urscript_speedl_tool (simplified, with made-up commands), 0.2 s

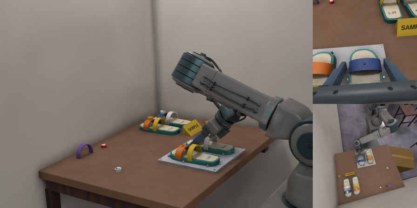R 126 631 1730, -60 70 39, 54 0 84, 83. Base. Camera 665, -1 27 96, 100 5 0

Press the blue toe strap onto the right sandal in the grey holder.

speedl(in_tool([0.000, 0.000, 0.000, 0.00, 0.00, 0.00]), a=5)
rq_move(63)
set_base([0.000, 0.000, 0.00])
